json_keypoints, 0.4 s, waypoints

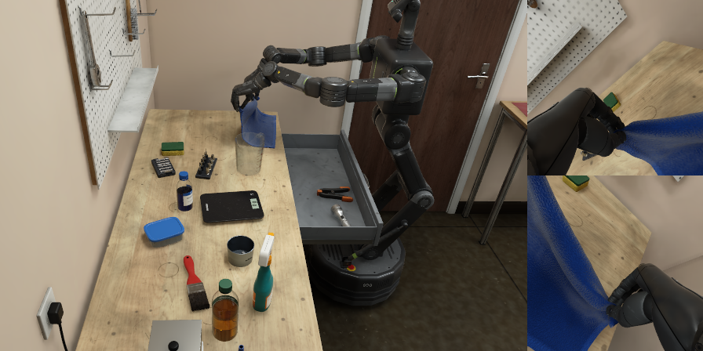R 601 -190 272, -12 0 -99, 99 6 -12, 1, tips 13 37 125, 17 53 126, 3 53 125, -13 47 122, -28 49 109. L 680 54 338, 19 1 -98, -98 7 -19, 0, tips 16 -32 124, 21 -47 125, 4 -46 125, -12 -47 121, -28 -48 109. Base. Camera 723 1909 1242, -8 -82 -56, -100 6 5
{"right": {"points": [615.6, -190.2, 391.4, 590.8, -191.1, 273.5, 611.7, -189.8, 271.0], "thumb": [13.1, 36.9, 124.8], "index": [17.3, 53.3, 125.6], "middle": [3.3, 52.7, 125.1], "ring": [-12.8, 47.3, 121.7], "little": [-27.5, 49.3, 109.2]}, "left": {"points": [657.1, 53.3, 455.6, 670.6, 54.6, 336.0, 690.2, 53.3, 339.8], "thumb": [15.7, -32.3, 124.3], "index": [21.1, -47.3, 124.6], "middle": [4.5, -45.8, 124.6], "ring": [-12.3, -47.2, 121.4], "little": [-27.6, -48.4, 109.2]}, "base": [0.0, 0.0, 0.000]}

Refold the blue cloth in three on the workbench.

{"right": {"points": [640.2, -193.1, 321.1, 627.3, -194.1, 201.4, 647.2, -192.9, 200.9], "thumb": [19.1, 68.0, 110.6], "index": [19.4, 36.5, 118.4], "middle": [4.3, 44.8, 121.7], "ring": [-12.7, 46.9, 121.1], "little": [-27.6, 49.9, 109.2]}, "left": {"points": [695.3, 47.8, 347.1, 725.3, 48.4, 230.5, 744.1, 47.1, 237.1], "thumb": [18.3, -62.2, 111.6], "index": [18.9, -31.8, 117.5], "middle": [4.9, -38.9, 120.6], "little": [-27.5, -48.4, 109.2]}, "base": [-0.1, 0.1, 0.000]}
